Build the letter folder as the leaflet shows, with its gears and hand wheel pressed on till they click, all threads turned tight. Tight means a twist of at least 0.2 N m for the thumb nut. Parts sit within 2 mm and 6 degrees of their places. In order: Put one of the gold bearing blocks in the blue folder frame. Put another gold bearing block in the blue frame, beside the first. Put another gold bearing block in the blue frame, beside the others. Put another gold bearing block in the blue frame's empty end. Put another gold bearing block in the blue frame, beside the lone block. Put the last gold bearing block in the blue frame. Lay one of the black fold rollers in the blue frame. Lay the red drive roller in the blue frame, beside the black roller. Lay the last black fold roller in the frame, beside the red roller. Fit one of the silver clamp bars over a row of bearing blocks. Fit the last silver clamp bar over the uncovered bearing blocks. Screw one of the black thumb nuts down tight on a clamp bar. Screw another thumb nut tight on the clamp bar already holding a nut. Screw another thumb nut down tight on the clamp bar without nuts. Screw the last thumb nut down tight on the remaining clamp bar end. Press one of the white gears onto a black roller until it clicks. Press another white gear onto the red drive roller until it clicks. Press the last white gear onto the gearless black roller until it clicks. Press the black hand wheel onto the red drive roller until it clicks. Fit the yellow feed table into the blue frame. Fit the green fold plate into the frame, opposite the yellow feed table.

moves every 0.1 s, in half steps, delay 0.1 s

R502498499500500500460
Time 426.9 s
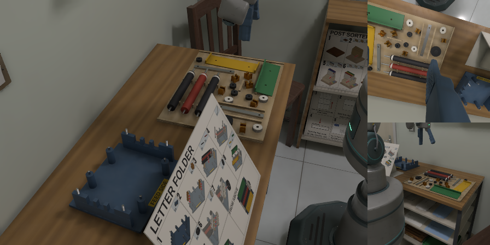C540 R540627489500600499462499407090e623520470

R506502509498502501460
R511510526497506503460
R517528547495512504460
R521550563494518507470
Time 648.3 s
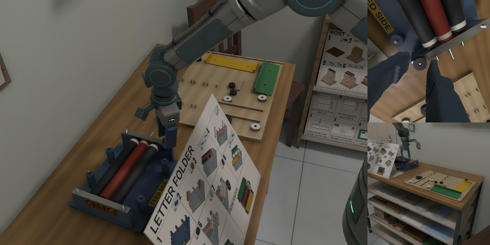C540 R479675443494599515466484593034e557555410

hold
hold
hold
R511480512500498500497
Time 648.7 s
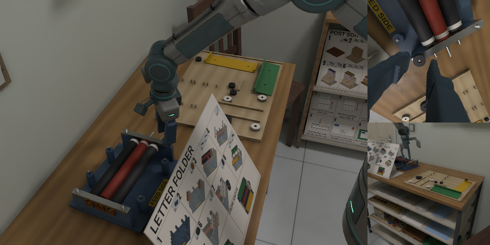C540 R479674443494599515466484593034e557554410

R524466529500494500500
R547472560498488499500
R566496585497482497500
R577514607497480497500
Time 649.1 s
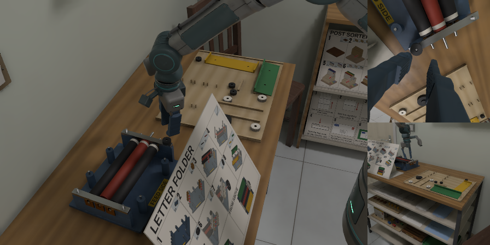C540 R485670451494599514460485590031e563550416

R579520610497478497500
R583522610497478496500
R580520610497476496500
R582520610498478496500
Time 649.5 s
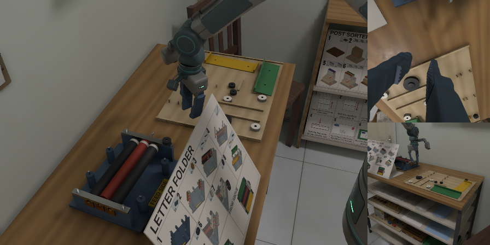C540 R499673471494599511448488584031e568550426

R582520610497478498500
R582520609498478499500
R581522608498476499500
R579522608498476499500
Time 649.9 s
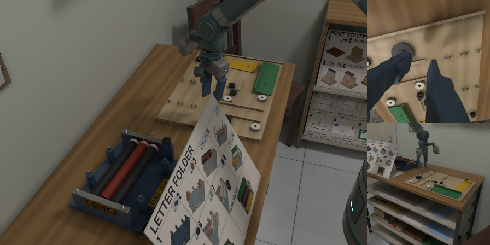C540 R515678494494600507435491575031e575554440

R577522606499478499500
R569526592500482497500
R558532574500484497500
R538536549
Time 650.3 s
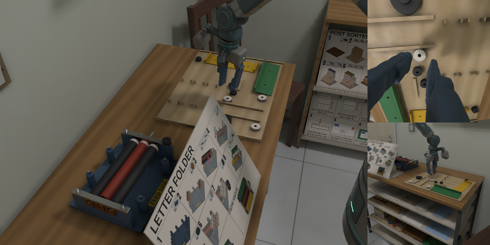C540 R532684517494600504423493563031e583563455

R522534526500494500500
R509522508
hold
hold
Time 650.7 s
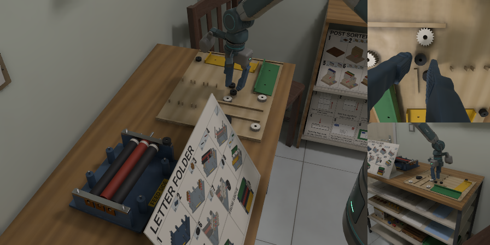C540 R536691523494600504420493560031e584568459

hold
hold
hold
R499496496
hold
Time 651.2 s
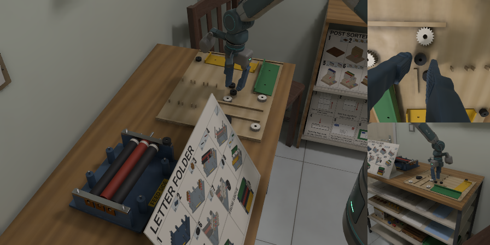C540 R536691523494600504420493560031e584567459

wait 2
R503498498
R503502498
R503516498
R503528498
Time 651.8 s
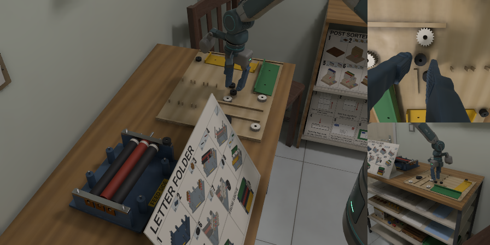C540 R536691522494600504420493560031e583567459

R503536498
R500532497
R500518497
hold
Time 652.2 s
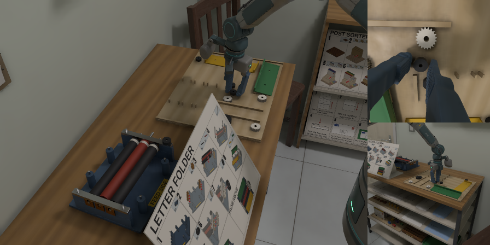C540 R536698523494600504420493560031e582572460

R502498496
hold
hold
hold
R502496499500500500481
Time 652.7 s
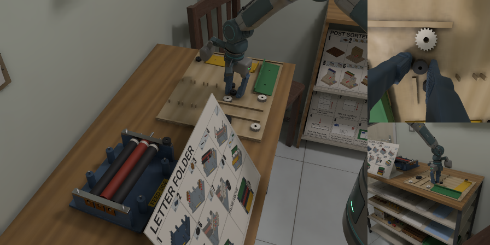C540 R536699522494600504420493560031e582572461

hold
hold
hold
R500494497
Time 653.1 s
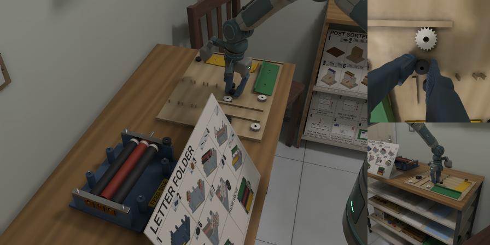C540 R536699523494600504420493560024e582572461

R500476497
R499456496502496499500
R491448482502474499500
R480454467502446496500
